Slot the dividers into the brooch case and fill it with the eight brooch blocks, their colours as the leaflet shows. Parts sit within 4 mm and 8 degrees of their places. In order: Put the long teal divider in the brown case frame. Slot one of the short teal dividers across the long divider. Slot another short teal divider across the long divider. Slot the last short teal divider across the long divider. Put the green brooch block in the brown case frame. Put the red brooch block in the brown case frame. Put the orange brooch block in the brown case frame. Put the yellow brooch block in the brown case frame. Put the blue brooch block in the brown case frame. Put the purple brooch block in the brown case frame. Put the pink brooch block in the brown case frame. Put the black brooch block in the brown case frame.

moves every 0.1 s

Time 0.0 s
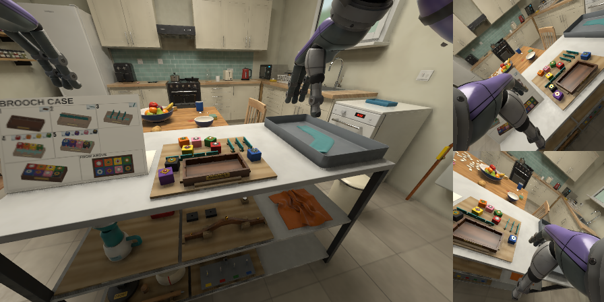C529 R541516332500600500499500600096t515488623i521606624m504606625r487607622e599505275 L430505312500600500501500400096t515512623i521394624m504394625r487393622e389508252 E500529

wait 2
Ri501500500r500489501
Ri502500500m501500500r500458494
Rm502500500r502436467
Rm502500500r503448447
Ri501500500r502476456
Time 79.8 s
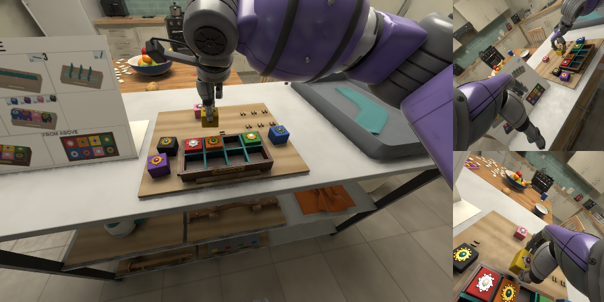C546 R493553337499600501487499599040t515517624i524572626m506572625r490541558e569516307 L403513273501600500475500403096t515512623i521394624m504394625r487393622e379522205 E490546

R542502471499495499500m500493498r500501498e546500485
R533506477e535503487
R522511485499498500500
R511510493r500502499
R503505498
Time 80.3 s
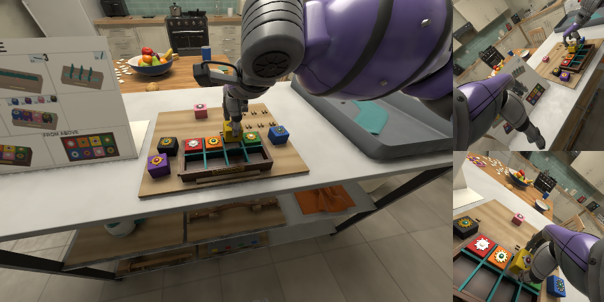C546 R506556329499600500482500598040t515517624i524572626m506572625r490543556e586518301 L403514273501600500475500403096t515512623i521394624m504394625r487393622e379522205 E490546

R500502500499500499500
hold
hold
R500507500502499499500
R499514499504498498500
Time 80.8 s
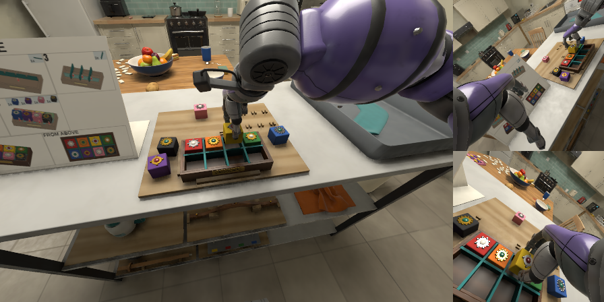C546 R506559329501600502481499598040t515517624i524572626m506572625r490544555e586519301 L403514273501600500475500403096t515512623i521394624m504394625r487393622e379522205 E490546

R500516499503498498500
R500515500
R500514500
R500514500
R500508500
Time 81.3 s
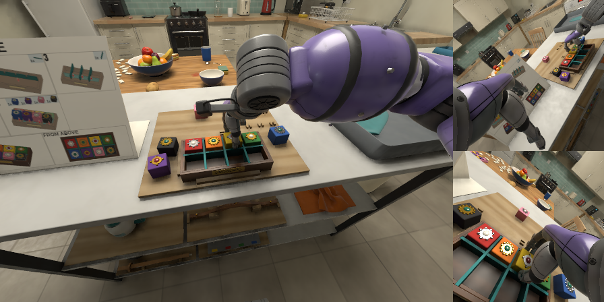C546 R506567329503600503479497598040t515517624i524572626m506572625r490544555e586523301 L403514273501600500475500403096t515512623i521394624m504394625r487393622e379522205 E490546

hold
hold
R500501500t501512499i499495499m500494498
Rt500504500i500498500m500498500
R500502500t500499500i500501500m500501500
Rt500499500m500502500
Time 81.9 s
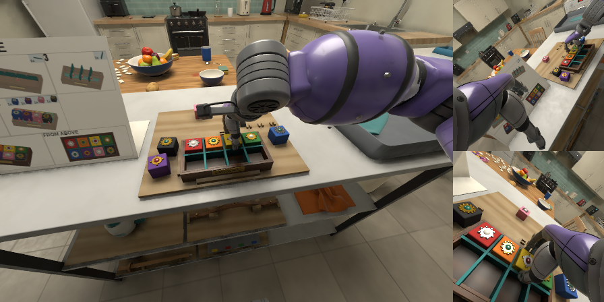C546 R506567329502600504479497598043t515515624i524573626m506573626r490544555e586524301 L403514273501600500475500403096t515512623i521394624m504394625r487393622e379522205 E490546

Rt500499500i500502500m500502500
R500498500t500498500i500503500m500502500
R501490501t500495500i500509500m500507500r500499502
R504482502t500490500i500513500m500512500r500499505e505488497
R518482506500499501500t500493500i500510500r500499505
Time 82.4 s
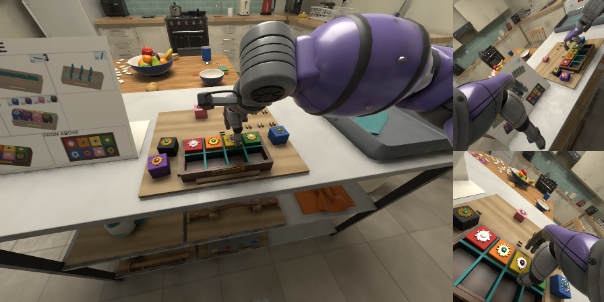C546 R508562329502600504479497598060t515508625i524584626m506583626r490542559e587522301 L403514273501600500475500403096t515512623i521394624m504394625r487393622e380522205 E490546

R534488511499499501500t500497500r500499505
R546494514498499501500r500499505
R551498516498499501500r500499504
R551500516499498501500r500499504
R547501515499498500500r500499502e530502470
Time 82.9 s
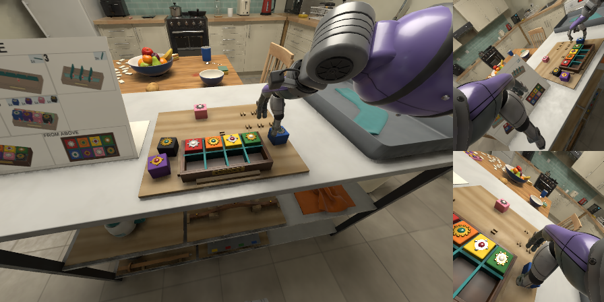C546 R530560337500600501477499597064t515507625i524586626m506586626r490541565e607524287 L403514273501600500475500403096t515512623i521394624m504394625r487393622e379522205 E490546

R537507511499499500500
R523513507
R510511504499500500500
R503506501
R500502500
